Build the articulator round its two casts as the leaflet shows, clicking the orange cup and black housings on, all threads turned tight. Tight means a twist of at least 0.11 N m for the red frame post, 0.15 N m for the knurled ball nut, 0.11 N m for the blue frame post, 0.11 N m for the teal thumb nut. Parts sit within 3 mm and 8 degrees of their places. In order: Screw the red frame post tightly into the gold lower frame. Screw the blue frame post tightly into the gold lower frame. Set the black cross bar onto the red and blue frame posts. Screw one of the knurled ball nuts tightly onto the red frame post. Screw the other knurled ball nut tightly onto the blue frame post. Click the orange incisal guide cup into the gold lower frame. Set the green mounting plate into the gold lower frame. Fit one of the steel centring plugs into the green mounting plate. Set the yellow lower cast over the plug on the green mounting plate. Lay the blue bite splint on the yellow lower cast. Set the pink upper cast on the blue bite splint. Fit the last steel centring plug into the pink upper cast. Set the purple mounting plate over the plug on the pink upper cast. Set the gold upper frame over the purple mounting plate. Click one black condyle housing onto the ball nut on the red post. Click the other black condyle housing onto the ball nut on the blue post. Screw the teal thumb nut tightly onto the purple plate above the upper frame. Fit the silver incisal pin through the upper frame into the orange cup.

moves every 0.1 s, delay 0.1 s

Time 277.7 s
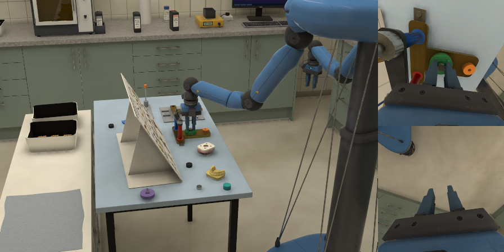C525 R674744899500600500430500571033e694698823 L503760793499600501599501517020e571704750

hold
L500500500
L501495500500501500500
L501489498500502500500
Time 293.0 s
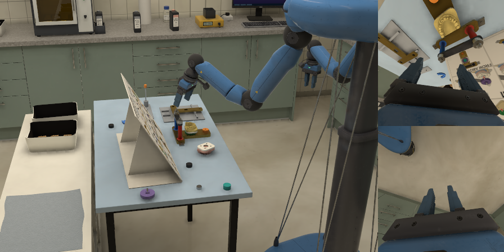C525 R672744901500600500430500571033e691699826 L491727801471594519447501415085e569704753

B519508501
B522509500
B525509500
B527510501
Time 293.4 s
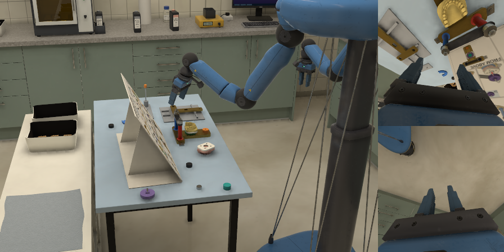C525 R664744908500600500430500571033e683699833 L483727808471594519447501415085e561704760

B528511501
B530512500
B532512500
B533513500
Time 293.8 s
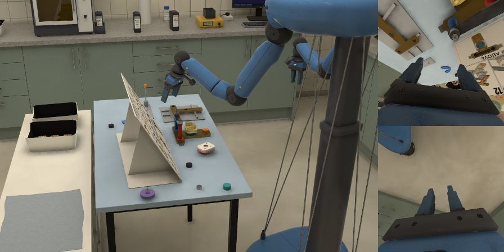C525 R654744918500600500429500571033e673698843 L473727817471594519447501415085e551704770

B534513501
B534513501
B534513501
B533514500
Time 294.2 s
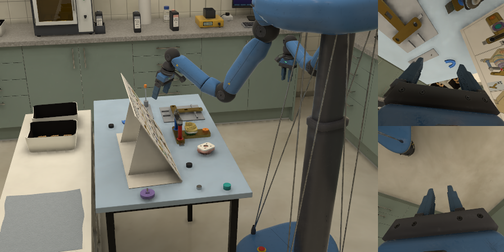C525 R642744929500600500429500571033e661698855 L461727828471594518447501415085e539704781

B533513500
B532512501
B531512501
B528511500
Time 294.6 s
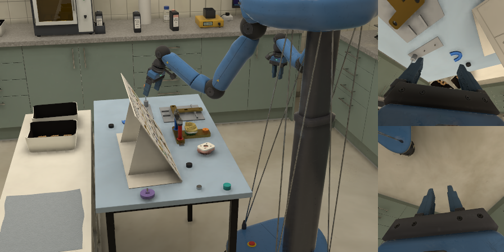C525 R631744939500600500429500571033e652698863 L451727838471594518447501415085e530704789

B526510500
B525510501
B523509501
B519507500
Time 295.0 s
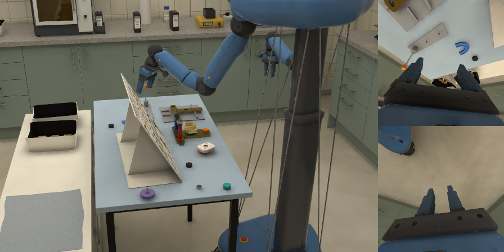C525 R621744949500600500429500570033e640698874 L441727847471594518447500415085e519704799

B516506500
B513505500
B510504500
B506503500
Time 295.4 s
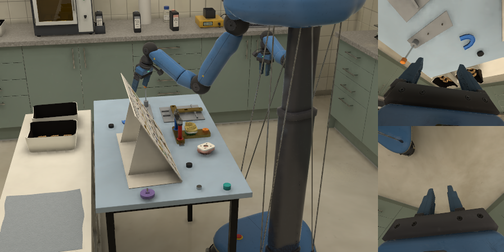C525 R615744954500600500429500570033e636698878 L435728852471594518447500415085e514704804

B503501500
hold
hold
hold
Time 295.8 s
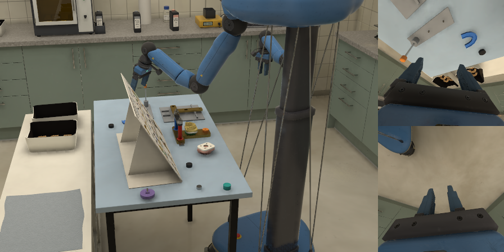C525 R614744955500600500429500570033e635698879 L434728853471594518447501415085e514704804

hold
hold
L497506496499505498500
L495513491497510497500
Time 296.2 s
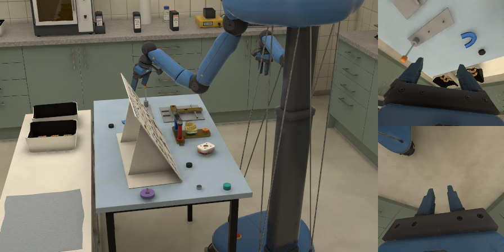C525 R615744955500600500429500570033e635698878 L435727853471594518447501415085e514704804

L493518487496515496500
L491523484495519494500
L488529479493523493500
L487533477491527493500
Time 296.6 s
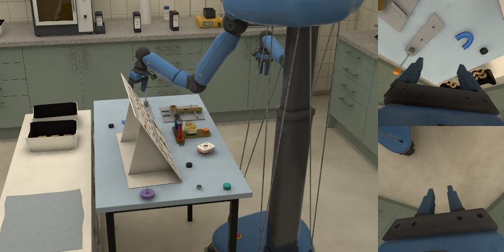C525 R615744955500600500429500570033e635698879 L431737847484597517427500432085e508701802

L487532477491527494500
L488529478491524495500
L490524480492520497500
L492519485493517498500
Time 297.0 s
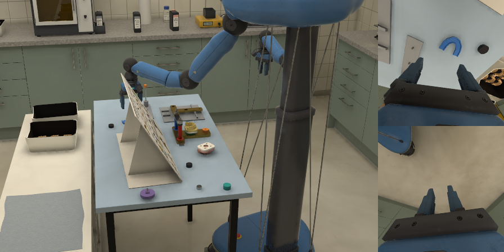C525 R614744955500600500429500570033e635699878 L425750838497600509408501462085e501697802

L493515488495513499500
L494510491497509500500
L497505495498505500500
hold
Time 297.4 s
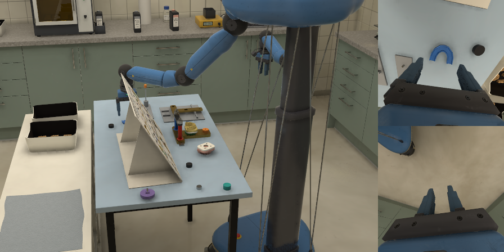C525 R615744955500600500429500570033e635698878 L422757832500600501402501483085e496693803

hold
hold
hold
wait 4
L501506500
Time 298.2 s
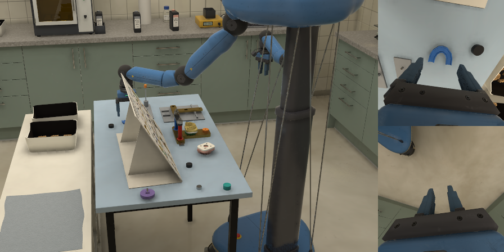C525 R614744955500600500429500570033e635698879 L422758832500600500401500483085e496693803

L502513500499499501500
L502517500
L500517500
L499514500
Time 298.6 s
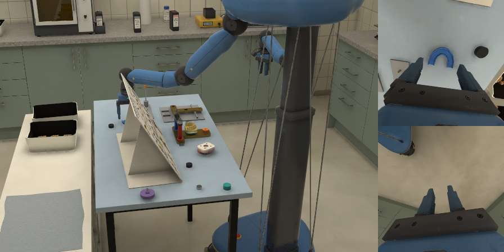C525 R615744955500600500429500570033e635698879 L423762832500600499402500482085e496694803

L500510499
L500506499
hold
L500499500
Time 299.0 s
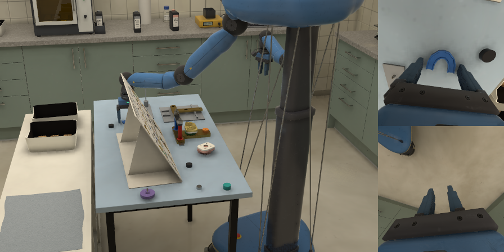C525 R614744955500600500429500570033e635698879 L422768832500600499402500482085e495693803

hold
L501500500500500500460
L500500500500500500460
L500499500500500500460
L500499500
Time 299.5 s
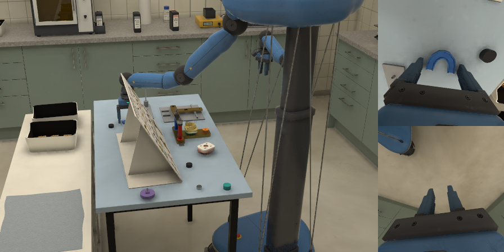C525 R614744955500600500429500570033e635698879 L422767832500600499402499482085e495693803

hold
L500500500500500500460
L500500500500500500490
L500500500500500500490
L500500500500500500490
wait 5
L500492499
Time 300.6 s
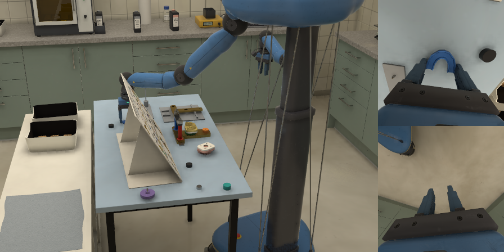C525 R615744955500600500429500570033e635698879 L422767832499600499402499482069e495693804

L501483500
L504480503501498499500
L508481508500495499500
L515486515500491500500
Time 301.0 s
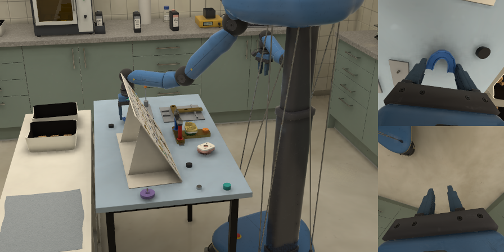C525 R614744955500600500429500570033e635698879 L423760833500600500402500480069e498694803

L521490522500487500500
L527492528500483500500
L531492533500480500500
L534492536500478499500
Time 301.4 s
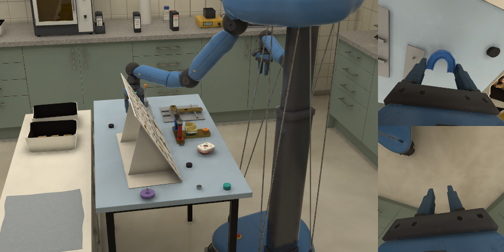C525 R614744955500600500429500570033e635698879 L432756842500600500407499462069e503698806

L535491537500478499500
L535491536500478500500
L535491536501477500500
L535491536501477499500
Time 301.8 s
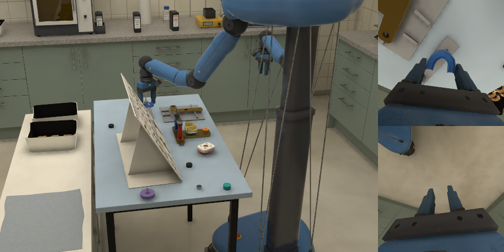C525 R615744955500600500429500570033e635698879 L449752860500600499429499430069e513701812

L535492537500478499500
L535491537500478500500
L535491536500477500500
L533491534500478500500
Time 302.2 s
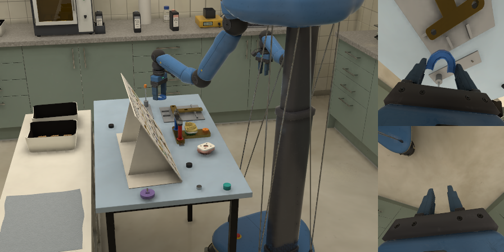C525 R614744955500600500429500570033e635698879 L465748876500600499457499410069e519701819

L531492532501481500500
L526493527501484500500
L521494522500486499500
L516496516500490499500
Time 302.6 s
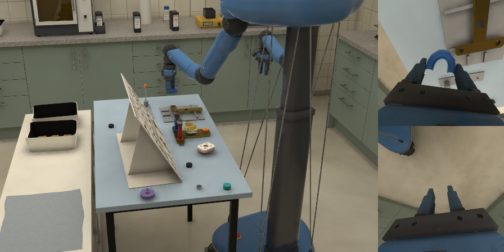C525 R615744955500600500429500570033e635698879 L477745888500600500481500402069e522699824

L511497511501493500500
L505498506501496500500
L501499502
hold
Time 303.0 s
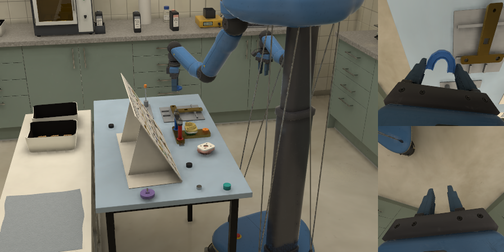C525 R615744955500600500429500570033e635698879 L482744894500600500493500400069e523698827

hold
B497500501
B490500505
B479500509
B468499514
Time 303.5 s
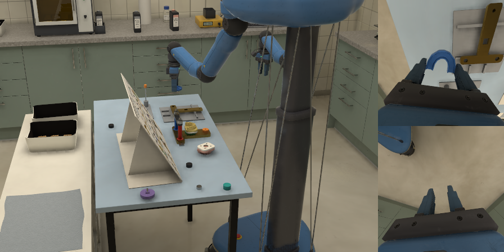C525 R614745953500600499428500570033e636698875 L482745891501600500494500400069e525698821

B458499519
B450499522
B444499525
B440498528
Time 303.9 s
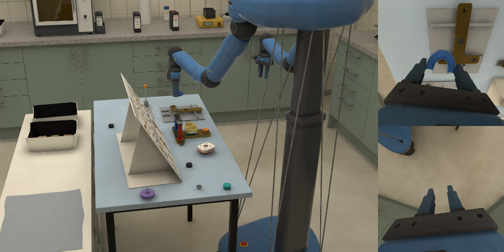C525 R613744934500600500424500565033e640698857 L485744864501600500500500400069e532698797

B437497529
B436497529
B437498529
B440499527
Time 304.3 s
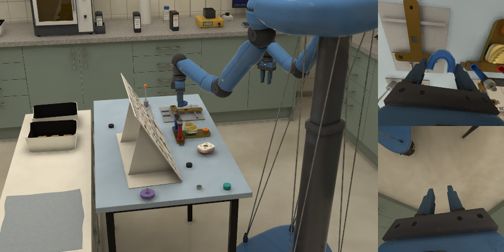C525 R613744909500600500419500558033e647698835 L492744828501600500509500400069e545698765

B444499525
B451498522
B460499518
B469499514
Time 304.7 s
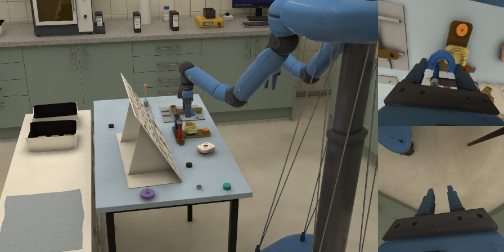C525 R615743889500600500415500553033e652699821 L500744800500600501516501401069e555698745

B479500510
B490500505
hold
hold
